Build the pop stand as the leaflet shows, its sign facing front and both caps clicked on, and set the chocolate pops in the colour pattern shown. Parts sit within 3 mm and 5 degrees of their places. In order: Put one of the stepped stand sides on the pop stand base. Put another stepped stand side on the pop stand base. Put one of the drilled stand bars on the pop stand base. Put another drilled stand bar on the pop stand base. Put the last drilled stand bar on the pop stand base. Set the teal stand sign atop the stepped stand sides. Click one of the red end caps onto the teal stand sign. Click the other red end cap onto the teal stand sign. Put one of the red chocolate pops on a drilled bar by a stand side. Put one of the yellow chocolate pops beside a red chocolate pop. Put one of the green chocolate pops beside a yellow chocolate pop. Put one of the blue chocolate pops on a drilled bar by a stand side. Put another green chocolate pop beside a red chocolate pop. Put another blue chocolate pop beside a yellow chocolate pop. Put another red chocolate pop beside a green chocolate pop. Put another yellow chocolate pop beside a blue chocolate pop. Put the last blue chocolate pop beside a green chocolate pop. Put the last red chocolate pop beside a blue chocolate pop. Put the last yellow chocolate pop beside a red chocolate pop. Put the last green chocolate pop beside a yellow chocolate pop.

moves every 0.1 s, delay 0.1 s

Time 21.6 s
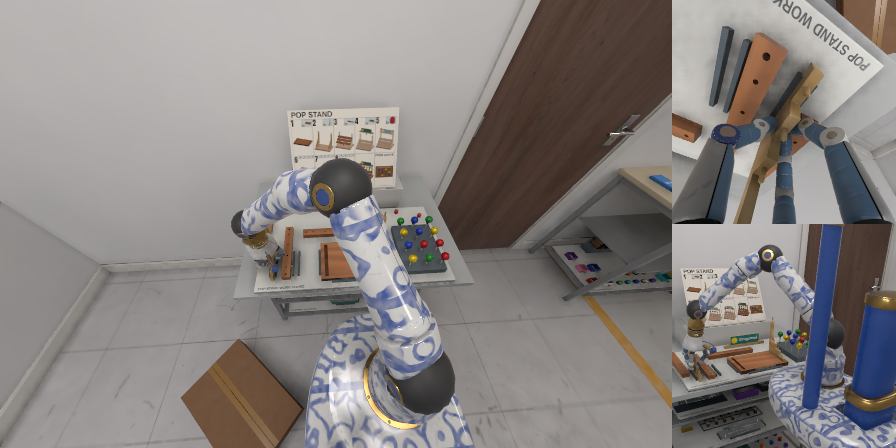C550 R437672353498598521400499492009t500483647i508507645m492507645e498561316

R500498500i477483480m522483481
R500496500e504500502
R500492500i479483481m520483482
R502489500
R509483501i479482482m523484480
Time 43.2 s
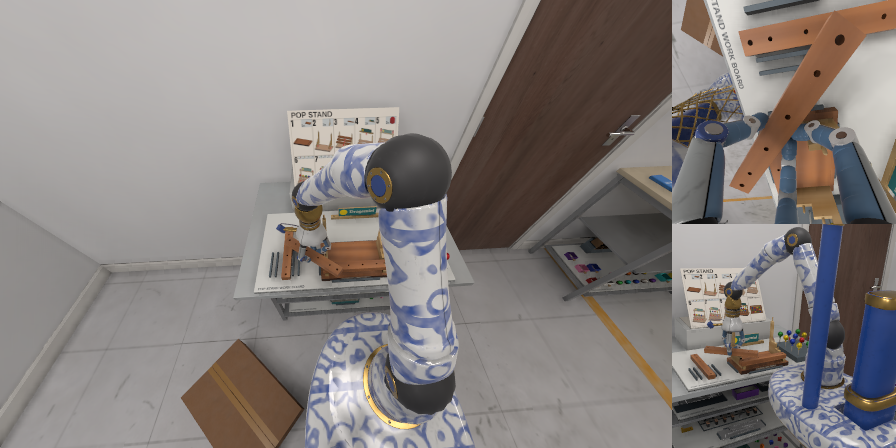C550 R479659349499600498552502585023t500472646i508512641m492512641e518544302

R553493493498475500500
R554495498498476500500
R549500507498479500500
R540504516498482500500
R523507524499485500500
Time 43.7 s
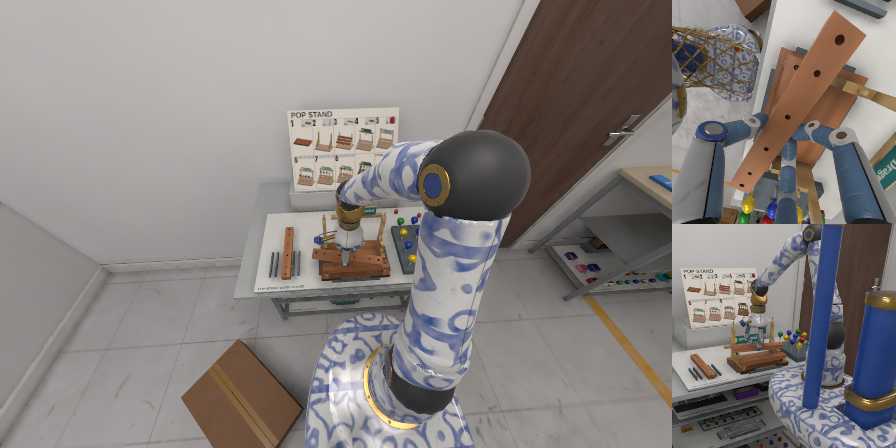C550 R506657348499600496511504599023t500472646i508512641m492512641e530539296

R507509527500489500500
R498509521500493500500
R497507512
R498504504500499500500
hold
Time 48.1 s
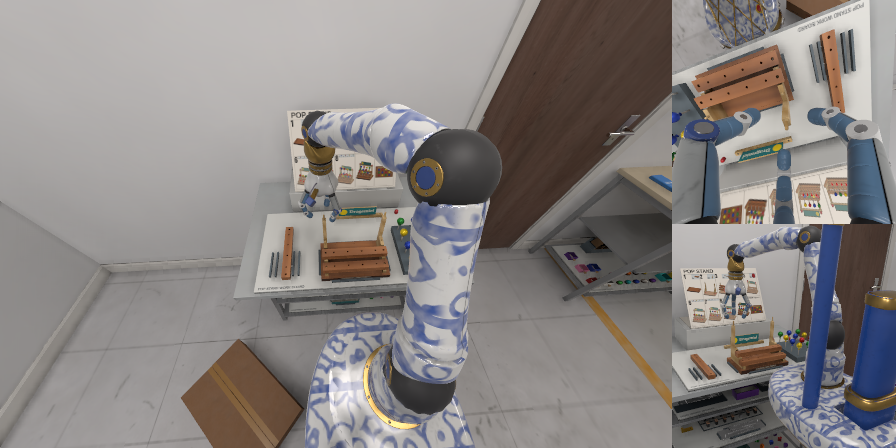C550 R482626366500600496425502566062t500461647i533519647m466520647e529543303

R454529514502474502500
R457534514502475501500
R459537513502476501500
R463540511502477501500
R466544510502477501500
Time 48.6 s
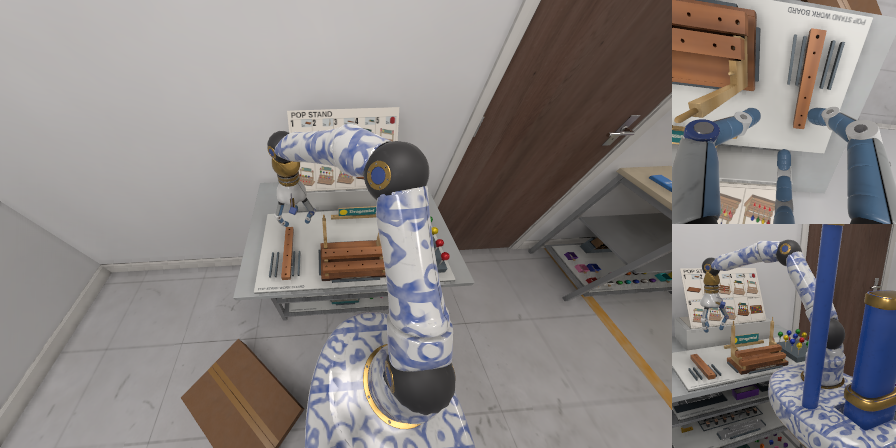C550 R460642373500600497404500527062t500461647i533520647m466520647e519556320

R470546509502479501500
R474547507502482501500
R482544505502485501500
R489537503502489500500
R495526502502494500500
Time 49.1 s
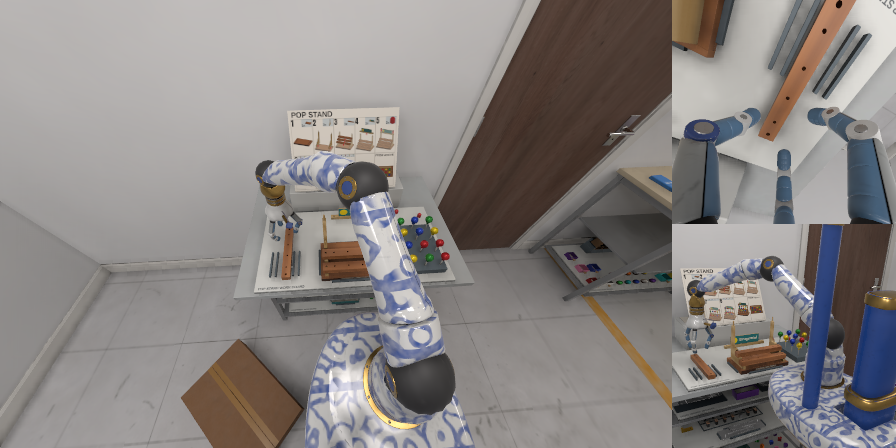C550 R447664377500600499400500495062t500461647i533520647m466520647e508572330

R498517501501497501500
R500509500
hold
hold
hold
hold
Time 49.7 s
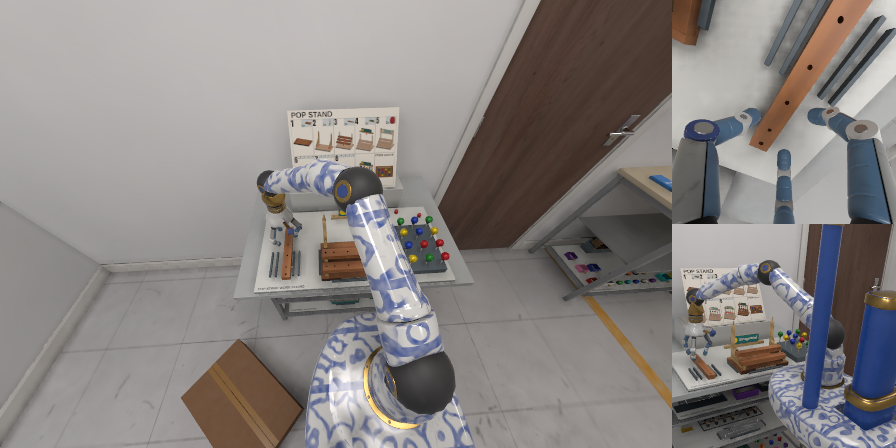C550 R446671377499600500400499491062t500461647i533520647m466520647e506576332

R501503500
R501507500
R501514500
R500518500500501499500
R500516500
R500510500
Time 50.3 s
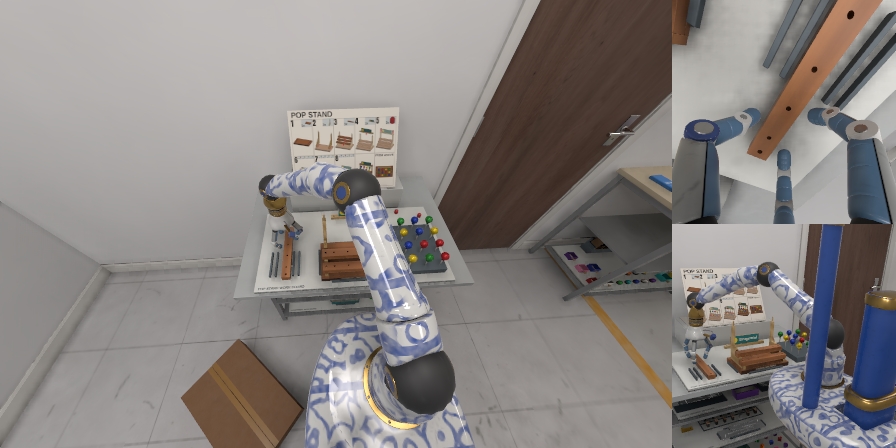C550 R446676377499600500400499492062t500461647i533520647m466520647e505579333

R500505500
hold
hold
R500499500
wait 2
Rt500505500i496497500m504497500
hold
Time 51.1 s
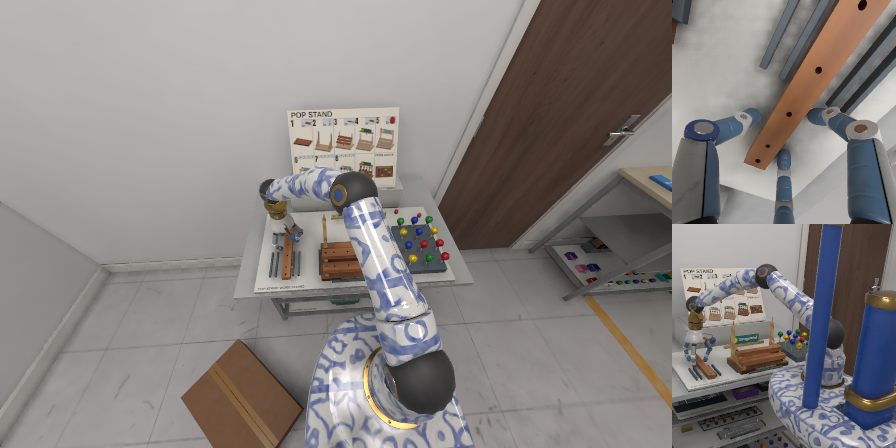C550 R446679377500600500400500492062t500461647i533520647m466520647e505580334

Rt500505500i496497500m504497500
Rt500505500i496498500m505498500
Rt500505500i496498500m505498500
Rt500505500i496498500m505498500
Rt500506500i496498500m504497500
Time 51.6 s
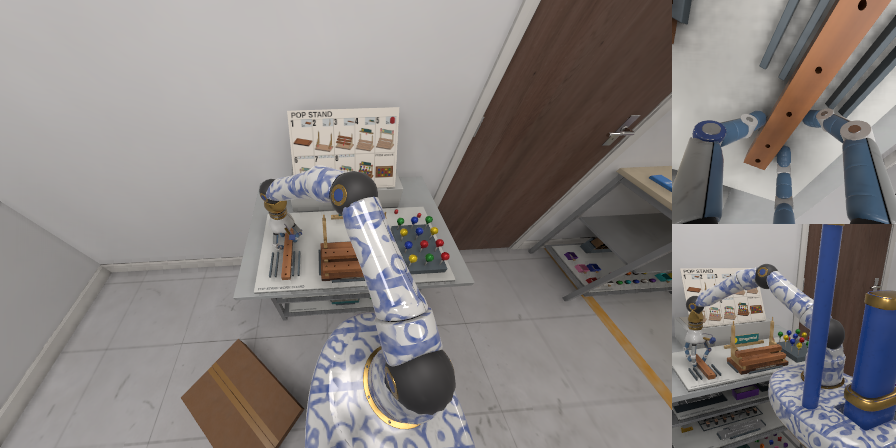C550 R446679377500600500400500492047t500469647i528516647m473516647e505580334

Rt500501500i496498500m504497500
Ri500499500m504497500
Ri501500500m505497500
Rm505496500
Rm505496499
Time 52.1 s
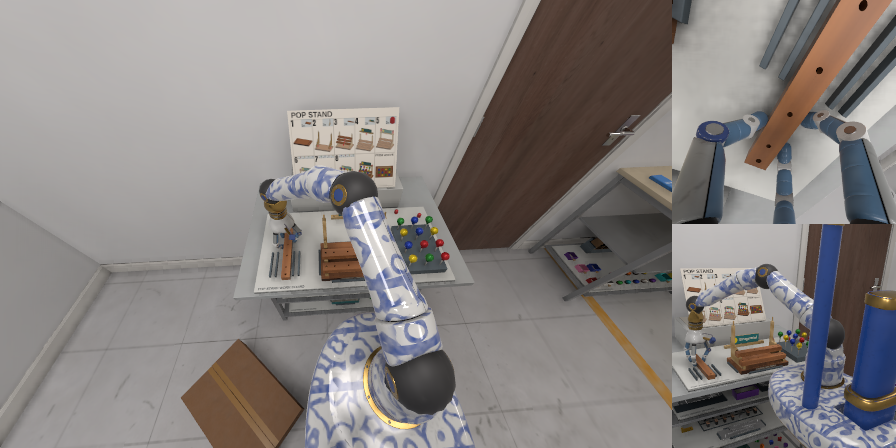C550 R446679377500600500400500492041t500470647i525515647m477514647e505580334

Rm506495499
Rt500508497i492496497m508494496
Rt500518493i480489491m518488489
Rt500527488i471483483m527482481
R500498500t500528486i477483485m525481481e504500501
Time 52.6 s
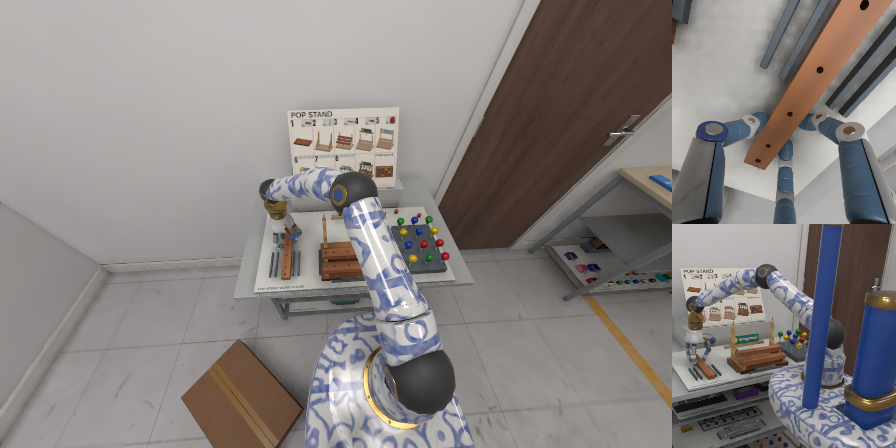C550 R446679377500600500400500492032t500471647i519513645m485512646e505580334

R500494500t500528487i482484487m520482484
R501489500i489485491m513482488
R500484500
R500484500i489484490m512481488
R500487500
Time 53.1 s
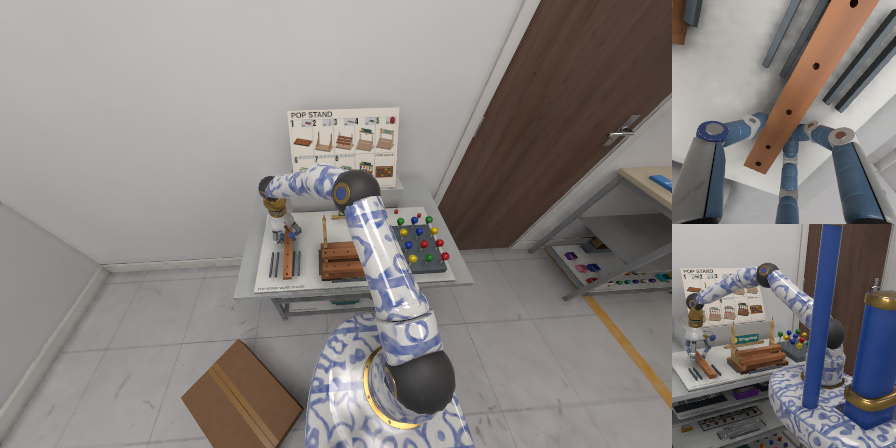C550 R446675377500600500400500492021t500472646i508511641m496512641e506579334

R501491500
Ri489483490m511480488
hold
hold
R500496500i490483490m510479488
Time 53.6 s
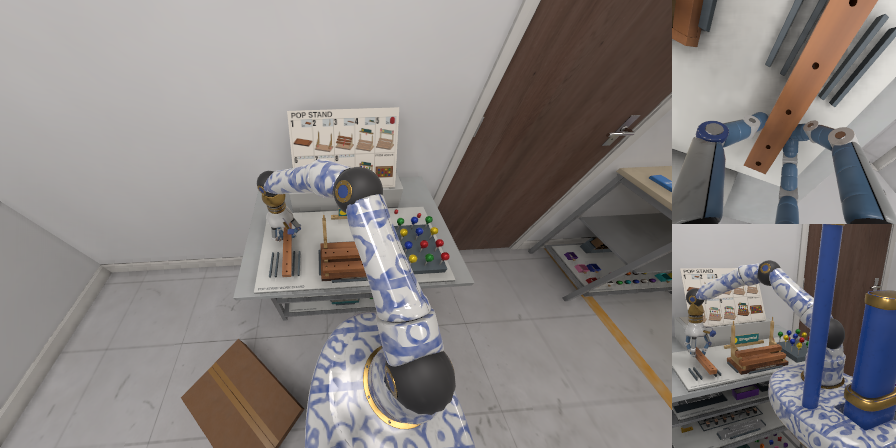C550 R446671377500600500400500492020t500472646i508511641m496511641e506577333

R501492501
R505491505
R510492511
R517496520t500529486i491482490m509479489
R523501527
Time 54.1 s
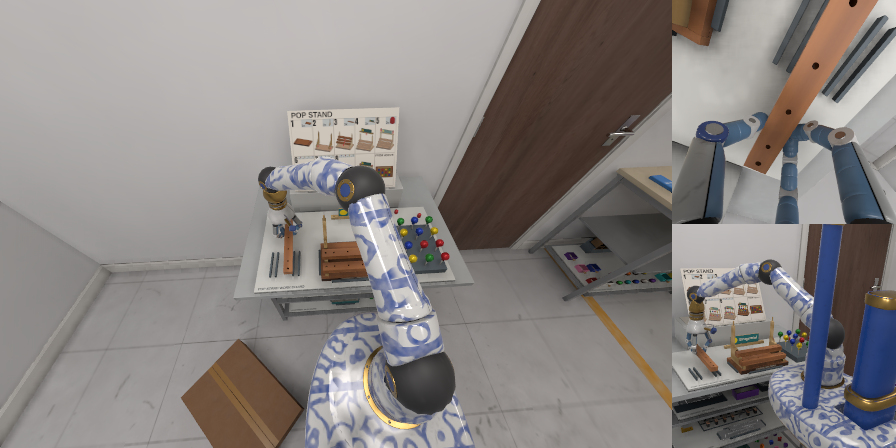C550 R448668380500600500400500492020t500471647i508511641m496511641e508576333

R528506532
R528509531i491482491m508478489
R524511527
R518511520
R510510511
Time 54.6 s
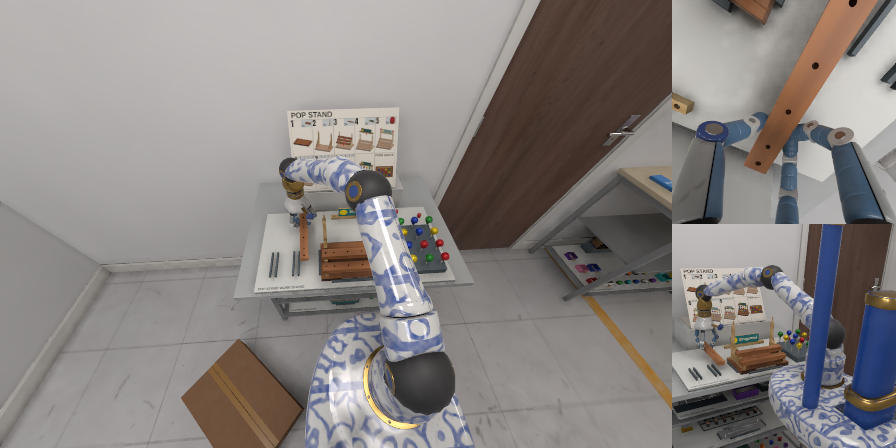C550 R460671394500600500400500492020t500471647i508511641m496511641e513583338

R504508504i493482491m507478490
R500505501
R500502500
hold
Rm506477490
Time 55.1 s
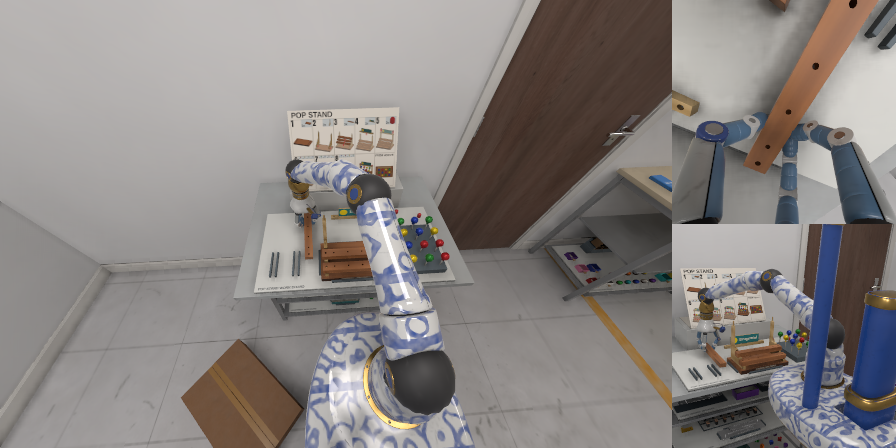C550 R463675398500600500400500492020t500471647i508511641m496511642e513586339

hold
R500501500500499500500i494481491m505477490
R500503500
R500505500
R500506500
R501506500t500530485i495482492m504477491
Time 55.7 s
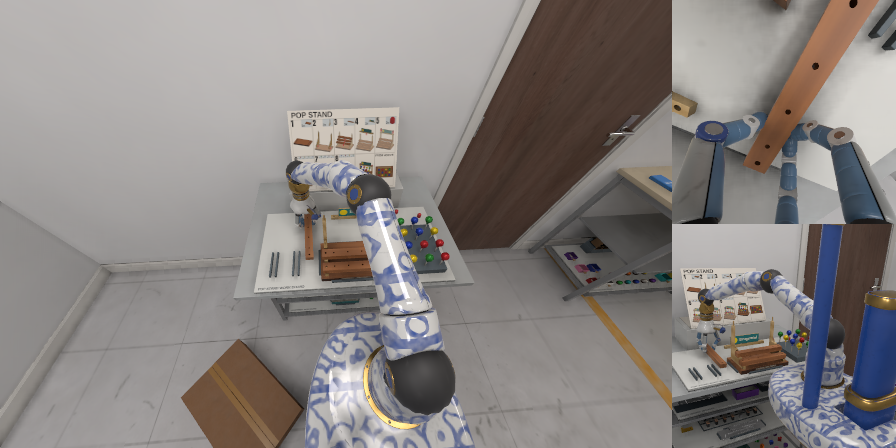C550 R463676398500600500400500491020t500471647i508510641m495511642e513586339

R501505499
R501505499
R500504500500500499500
R500503500i496481493
hold
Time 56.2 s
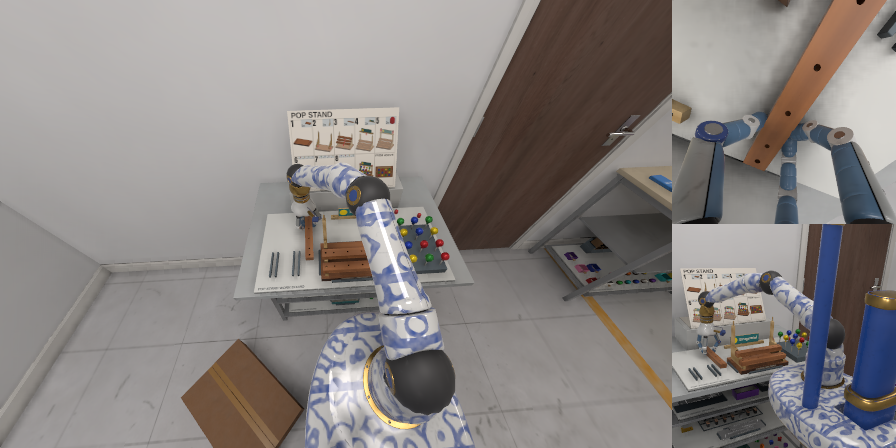C550 R463679398500600500400500491020t500471647i508510641m495510642e513588340

R500500500
Ri497481493m503477491
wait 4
R500500500t500528487i496484494m505481492
R500499500t500513496i497495498m503493497
Rt500499500i501500500m499500500
R500499500i501500500m499500500
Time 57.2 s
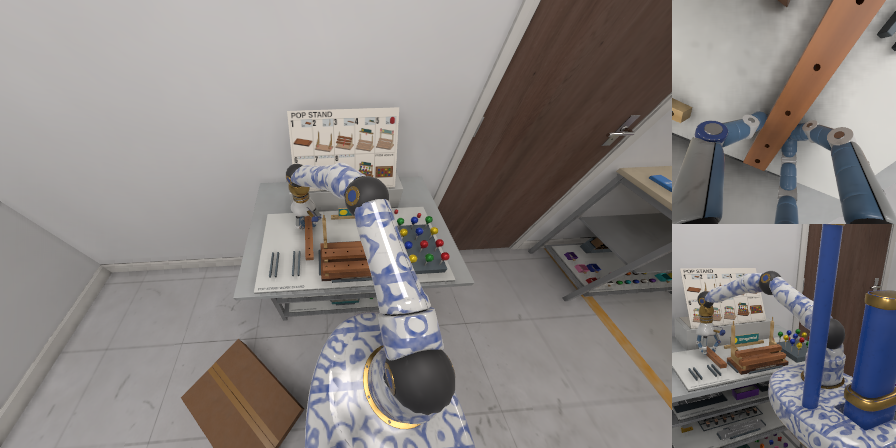C550 R463679397501600500400501491021t500470647i508511641m495511642e512588340

R500498500t500498500i502500500m498500500
Rt500499500i502501500m498500500
R500496500t500497499i504502500m496501500
R500493500t500491499i517506503m480507502
R501485499t500489499i520507504m476508503
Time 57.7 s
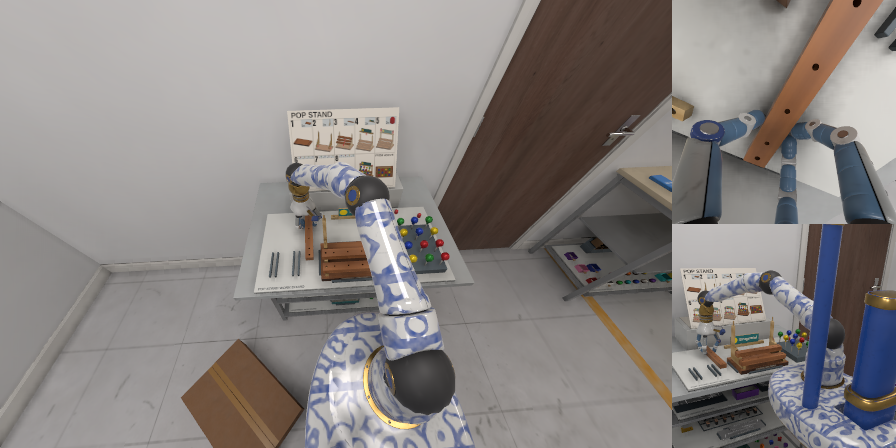C550 R463678397501600500400501491029t500466647i511513642m491512642e513587340

R501477495500500498500t500494500i517506504m480507503
R501475485501500495500t500500501i510503502m489503502
R500479475501500493500t500504500i505501501
R500491472500501494500t500504500i503501501
R501502475500501495500
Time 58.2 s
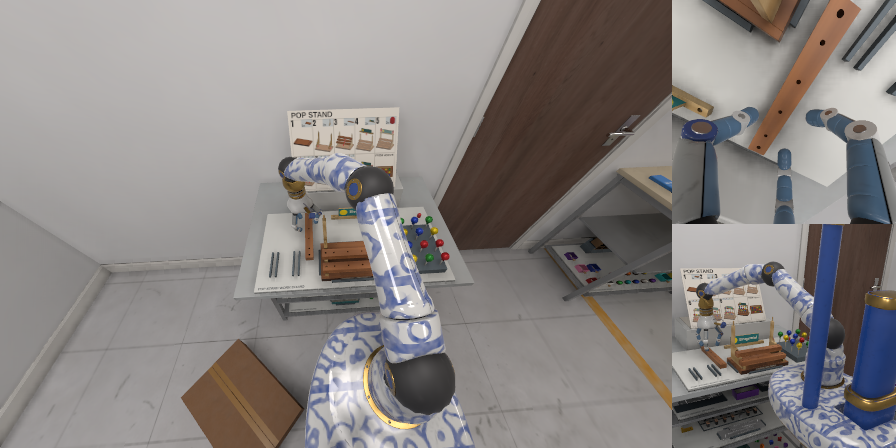C550 R464668390507600502401508491060t500460647i531519646m468519646e512578335

R501508485m499500500
R500508494i501500500
R500506499
hold
hold
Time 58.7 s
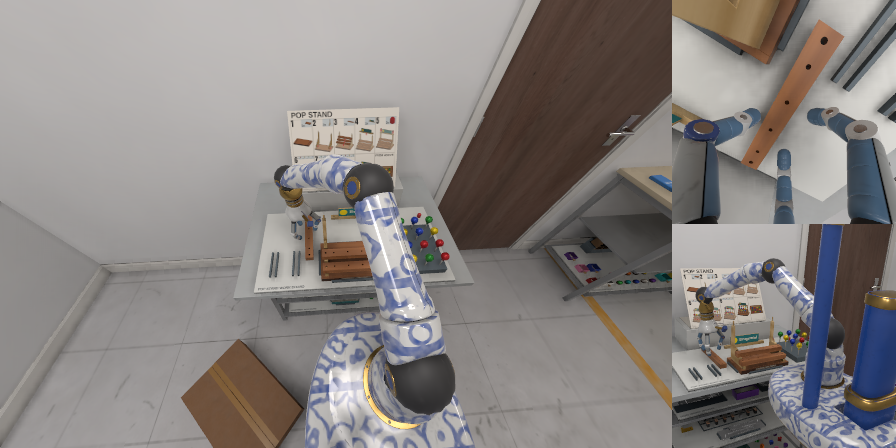C550 R464671385511599502401511492061t500462646i533519647m467519646e511575333

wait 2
R501503500499499499500
R502507500499498499500
R502514500
R501517499500499499500
R500515499
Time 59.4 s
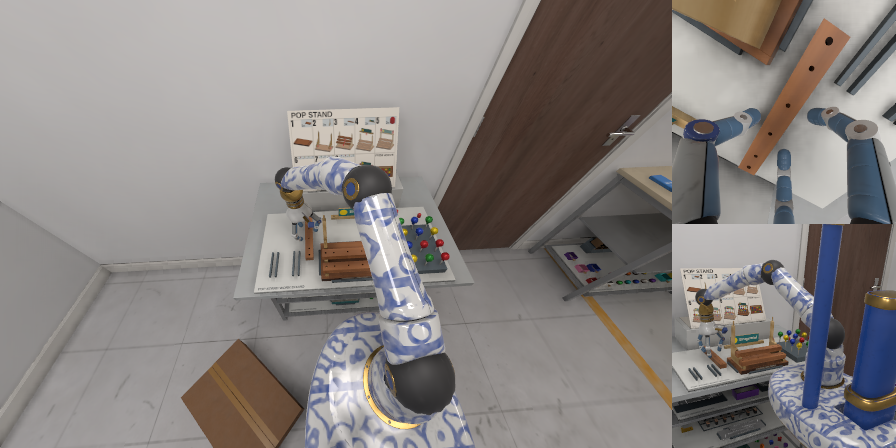C550 R465674385512599501401512490061t500462646i533519647m467519646e511577334

R500511500
hold
hold
hold
Rt500505500i495497500m504498500
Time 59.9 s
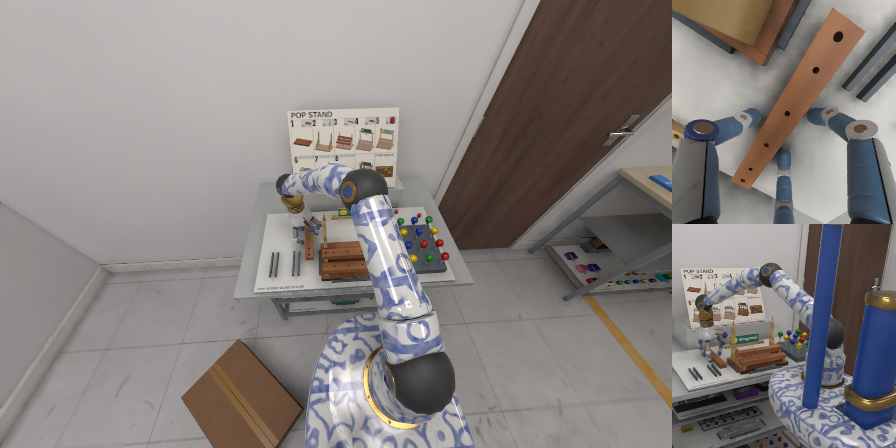C550 R465679385512599501401512490061t500462646i533519647m467519646e510579335

Rt500511500i490494500m509495500
Rt500512500i490494500m510494500
Rt500510500i491495500m510494500
Rt500502499i496497498m503498499
Rt500509495i488492493m511493494
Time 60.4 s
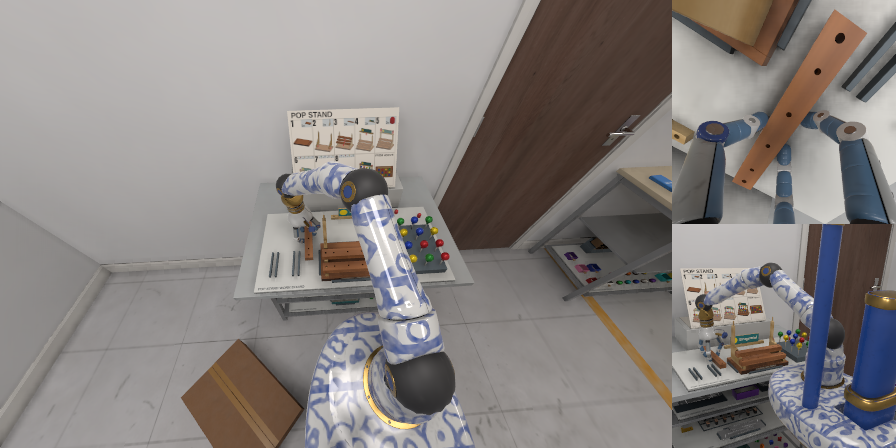C550 R465679385512599501401512490041t500471647i524515647m476515647e510579335

Rt500517492i480488488m519488489
Rt500517492i482488490
R500497500t500520492i485487492m515488492
R500492501
R498484504500502501500i491488494
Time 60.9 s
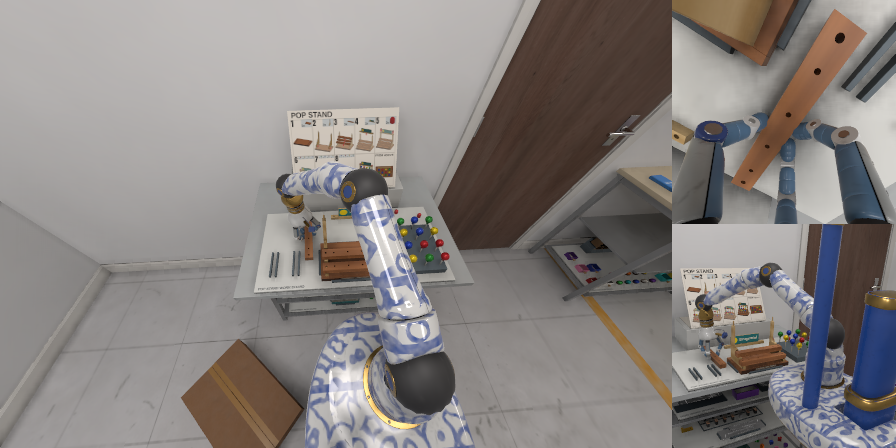C550 R465679385512599501401512490024t500472646i510512641m490512641e510579335

R496475508501505501500t500521492m507489495
R496465509501511501500
R498455505501516501500
R502449501501521501500
R506446495501524502500
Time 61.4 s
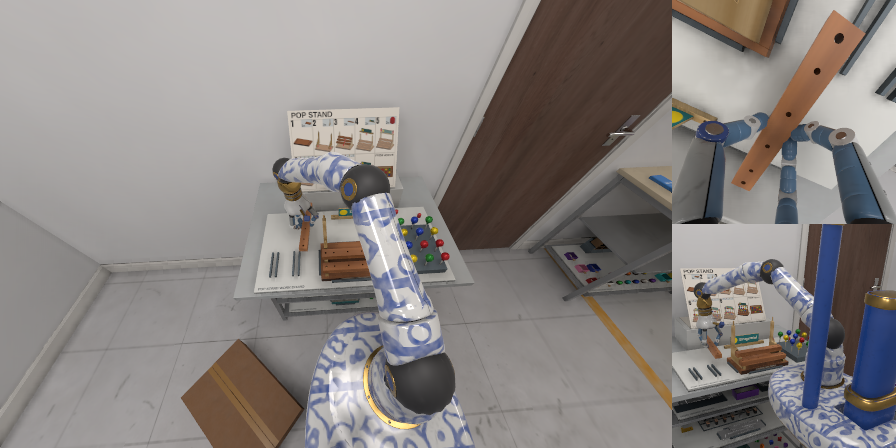C550 R463664388511599500401511504022t500472646i508512641m492512641e510574332

R510448490501526502500e513473484
R514450485500528502500
R518452480500530501500
R520455477500530501500
R524459474499530501500
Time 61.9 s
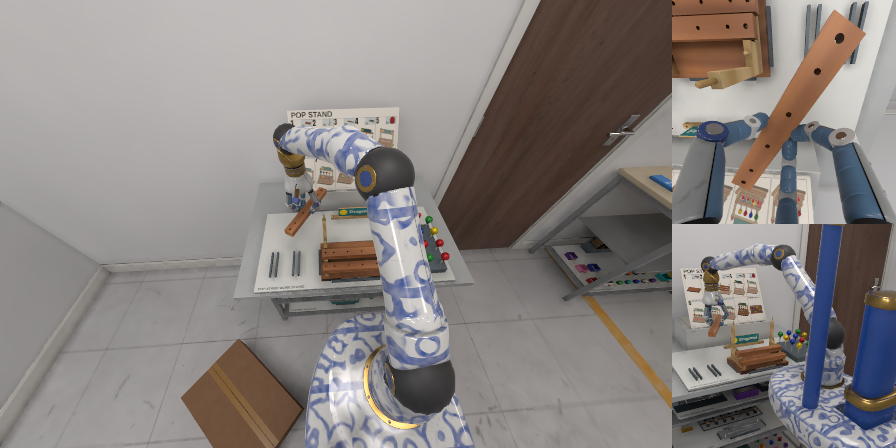C550 R469637382507600498414507550023t500472646i508513641m492512641e516559322

R529464472499530501500
R535472471499530501500
R540482470498529501500
R543498474498528501500
R543515481498527500500
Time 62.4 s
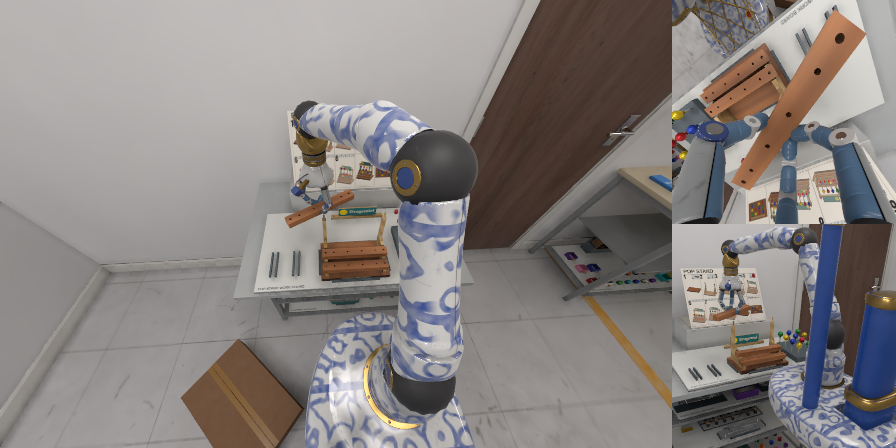C550 R484621368502600495450505587022t500472646i507513641m492513641e526543303

R540529489498524500500
R534539497498521500500
R528543503498516500500
R524546507499510499500
R519543508
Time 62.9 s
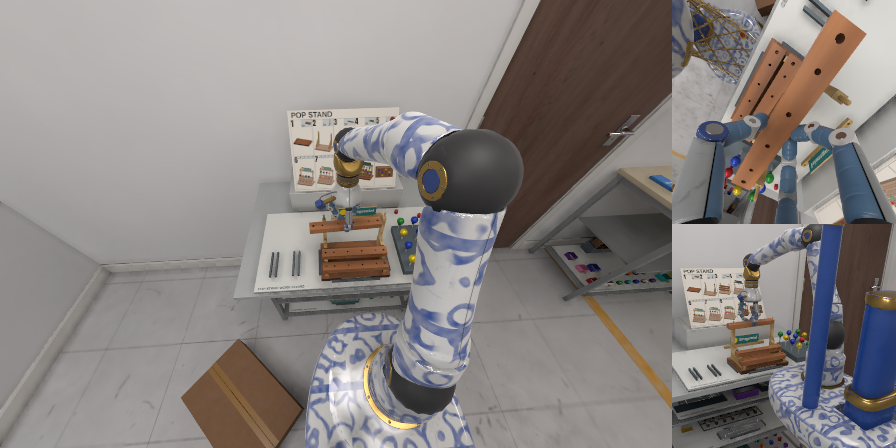C550 R503636363499600492489508599022t500472646i507513641m492513641e531541299

R514536508
R510528507
R506519505
R503511502
hold
